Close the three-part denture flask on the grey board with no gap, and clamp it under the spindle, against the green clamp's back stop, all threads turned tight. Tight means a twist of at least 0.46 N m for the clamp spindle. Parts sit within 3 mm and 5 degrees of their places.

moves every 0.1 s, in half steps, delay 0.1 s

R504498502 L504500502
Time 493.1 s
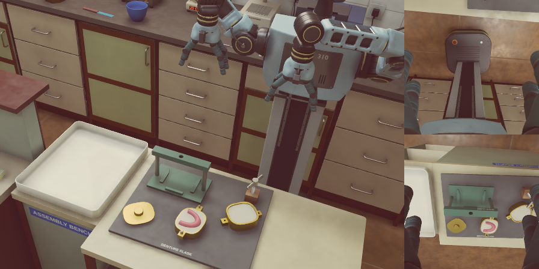C539 R513665535500600500595500470112t519434631i519566631m481566631r481434631e506625610 L576672504500600500405500530112t519566631i519434631m481434631r481566631e651632513

B502497498
B506489491
B512478483
B518468474
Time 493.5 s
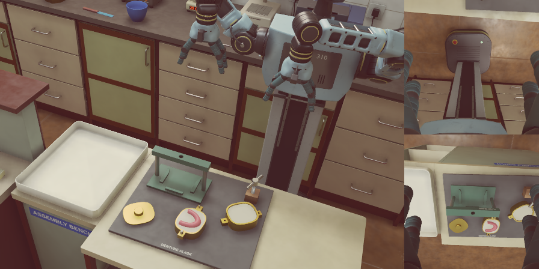C539 R510664536500600500595500468112t519434631i519566631m481566631r481434631e504625611 L573672504500600500405500532112t519566631i519434631m481434631r481566631e648632512

L486500502 B523458467
R489504502 B526450461
B529444457
B530442454
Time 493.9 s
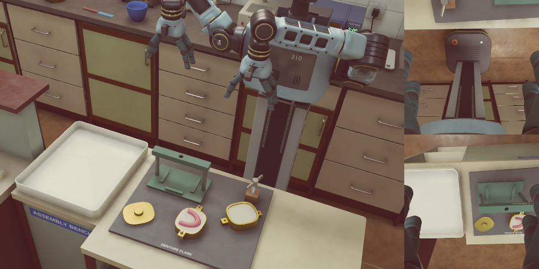C539 R482665543500600500591500459112t519434631i519566631m481566631r481434631e487625617 L542672504500600500409500541112t519566631i519434631m481434631r481566631e621632506

B531441453
B530442454
B528445457
B525451461
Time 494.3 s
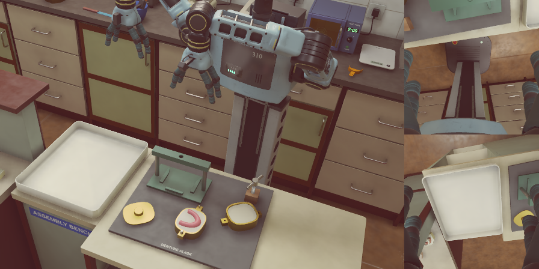C539 R448665558500600500585500447112t519434631i519566631m481566631r481434631e464625631 L502672511500600500415500553112t519566631i519434631m481434631r481566631e582632502

B522460467
B517469475
B511479483
B505490492
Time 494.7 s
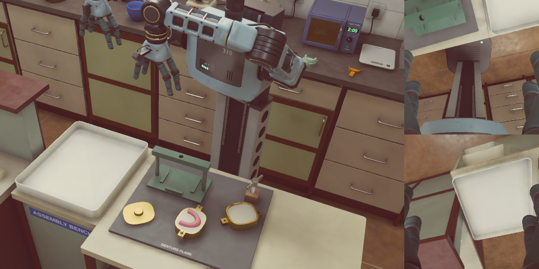C539 R427665570501600500580499439112t519434631i519566631m481566631r481434631e448625642 L476672519501600500420501560112t519566631i519434631m481434631r481566631e553632502

hold
hold
hold
hold
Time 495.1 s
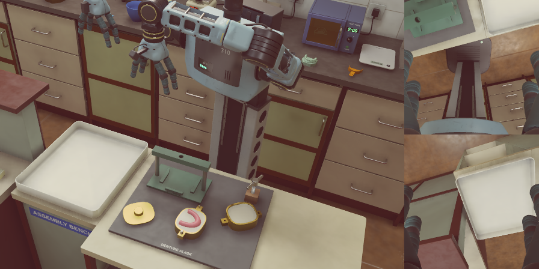C539 R427664571500600500579500439112t519434631i519566631m481566631r481434631e446625644 L476672519500600500421500561112t519566631i519434631m481434631r481566631e549632503

hold
hold
hold
hold
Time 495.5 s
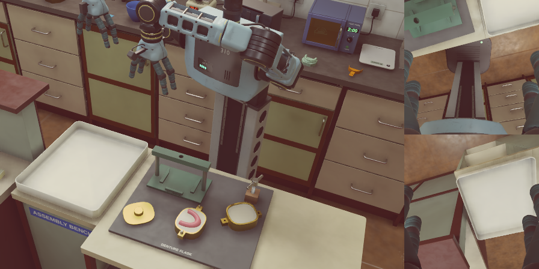C539 R426665571500600500579500439112t519434631i519566631m481566631r481434631e446625644 L475672520501600500421500561112t519566631i519434631m481434631r481566631e548632503

hold
hold
hold
hold
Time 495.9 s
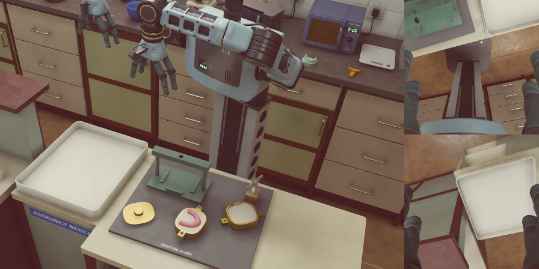C539 R426665571500600500579500439112t519434631i519566631m481566631r481434631e446625644 L475672520500600500421500561112t519566631i519434631m481434631r481566631e548632503

E505501
E525503
E557506
E591509
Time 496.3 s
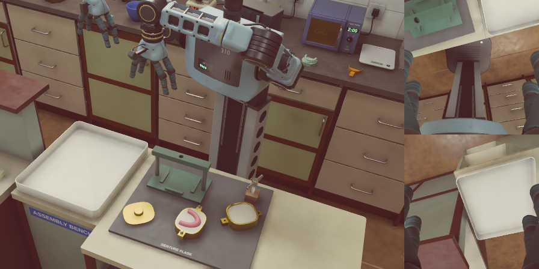C539 R426665571500600500579500439112t519434631i519566631m481566631r481434631e446625644 L475672520500600500421500561112t519566631i519434631m481434631r481566631e548632503

E617512
E629513
E624513
E602511
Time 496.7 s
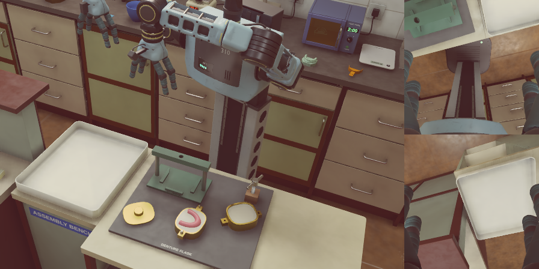C539 R426665571500600500579500439112t519434631i519566631m481566631r481434631e446625644 L475672520500600500421500561112t519566631i519434631m481434631r481566631e548632503

E567507
hold
hold
hold
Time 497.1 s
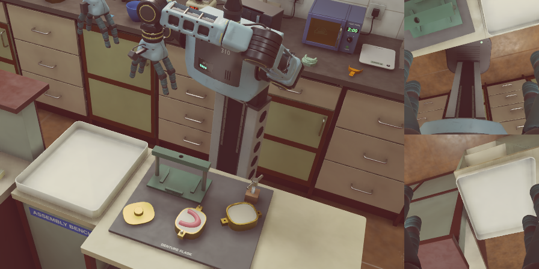C539 R426665571500600500579500439112t519434631i519566631m481566631r481434631e446625644 L475672520500600500421500561112t519566631i519434631m481434631r481566631e548632503

hold
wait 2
L518522470502478500500
L536546437504456499500
L551568405505434497500
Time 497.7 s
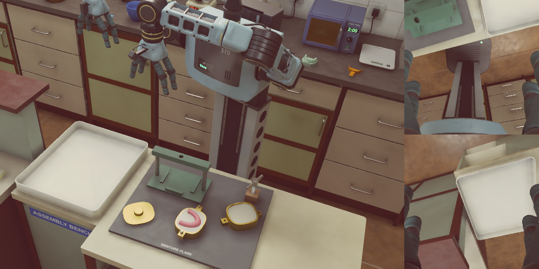C539 R426665571500600500579500439112t519434631i519566631m481566631r481434631e446625644 L475672519500600500419500559112t519566631i519434631m481434631r481566631e549632502

L561578391507424496500
L562584387507418496500
L562586387508416498500e572532454
L560588389508418500500
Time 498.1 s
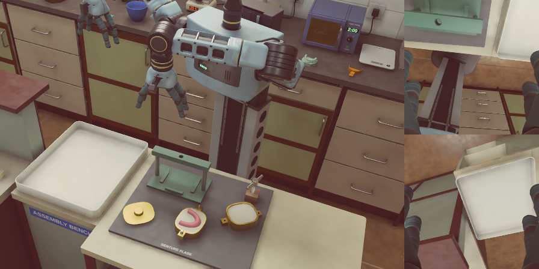C539 R426665571500600500579500439112t519434631i519566631m481566631r481434631e446625644 L484685501501600505402500521112t519566631i519434631m481434631r481566631e560637492

L561592391506420501500
L560598395506424501500
L558604398506426501500
L555606401505428503500
